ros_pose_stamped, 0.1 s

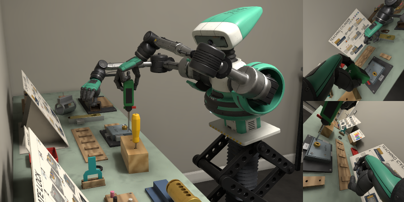R 586 -315 107, 22 20 -95, 51 81 29, 8, tips 17 31 106, 18 63 107, 7 43 74, -10 41 66, -21 39 59. L 473 -114 232, 2 0 -100, -92 39 -2, 35, tips 21 -20 124, 23 -71 125, 6 -69 125, -10 -43 56, -22 -42 51. Base. Camera 922 1314 577, -35 -90 -26, -93 37 -1
right_pose: {position: {x: 0.5865, y: -0.3146, z: 0.1070}, orientation: {x: 0.278, y: 0.949, z: 0.128, w: 0.081}}
right_gripper: {position: 0.0076}
right_thumb: {thumb_x: 0.0174, thumb_y: 0.0306, thumb_z: 0.1063}
right_index: {index_x: 0.0177, index_y: 0.0633, index_z: 0.1074}
right_middle: {middle_x: 0.0065, middle_y: 0.0431, middle_z: 0.0736}
right_ring: {ring_x: -0.0101, ring_y: 0.0406, ring_z: 0.0658}
right_little: {little_x: -0.0215, little_y: 0.0389, little_z: 0.0595}
left_pose: {position: {x: 0.4726, y: -0.1140, z: 0.2317}, orientation: {x: -0.554, y: 0.833, z: -0.007, w: 0.008}}
left_gripper: {position: 0.0353}
left_thumb: {thumb_x: 0.0214, thumb_y: -0.0197, thumb_z: 0.1243}
left_index: {index_x: 0.0226, index_y: -0.0713, index_z: 0.1254}
left_middle: {middle_x: 0.0058, middle_y: -0.0688, middle_z: 0.1249}
left_ring: {ring_x: -0.0099, ring_y: -0.0429, ring_z: 0.0557}
left_little: {little_x: -0.0217, little_y: -0.0415, little_z: 0.0506}
base: {forward: 0.0000, left: 0.0000, turn_left: 0.000}

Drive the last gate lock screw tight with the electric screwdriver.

right_pose: {position: {x: 0.5866, y: -0.3147, z: 0.1071}, orientation: {x: 0.278, y: 0.949, z: 0.128, w: 0.081}}
right_gripper: {position: 0.0078}
right_thumb: {thumb_x: 0.0173, thumb_y: 0.0304, thumb_z: 0.1062}
right_index: {index_x: 0.0180, index_y: 0.0624, index_z: 0.1073}
right_middle: {middle_x: 0.0065, middle_y: 0.0432, middle_z: 0.0738}
right_ring: {ring_x: -0.0102, ring_y: 0.0407, ring_z: 0.0656}
right_little: {little_x: -0.0212, little_y: 0.0390, little_z: 0.0594}
left_pose: {position: {x: 0.4719, y: -0.1145, z: 0.2313}, orientation: {x: -0.554, y: 0.833, z: -0.006, w: 0.007}}
left_gripper: {position: 0.0203}
left_thumb: {thumb_x: 0.0226, thumb_y: -0.0546, thumb_z: 0.1118}
left_index: {index_x: 0.0211, index_y: -0.0521, index_z: 0.1197}
left_middle: {middle_x: 0.0051, middle_y: -0.0535, middle_z: 0.1185}
left_ring: {ring_x: -0.0101, ring_y: -0.0432, ring_z: 0.0555}
left_little: {little_x: -0.0211, little_y: -0.0407, little_z: 0.0512}
base: {forward: 0.0001, left: 0.0000, turn_left: 0.000}
